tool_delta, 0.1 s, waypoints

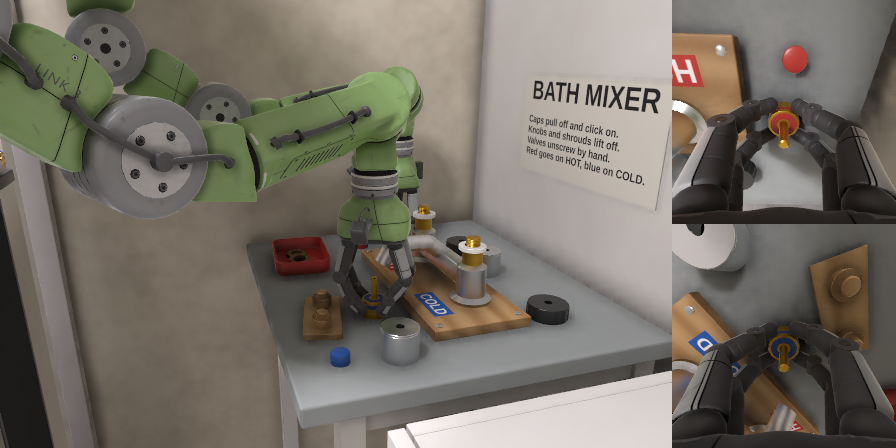R 45 320 657, 0 100 0, -97 0 26, 11, tips 19 -14 147, 18 13 147, -18 16 147, -18 -16 147. L 103 321 931, 0 100 0, -26 0 97, 13, tips 18 15 147, 18 -15 147, -18 -15 147, -18 14 147. Base. Camera 341, -1 30 95, 100 2 0

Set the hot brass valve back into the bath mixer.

R500500500500500500489t500513494i500480491m500480491r500522491 L500500500500500500487t500488494i500519491m500519491r500481491 B500500500
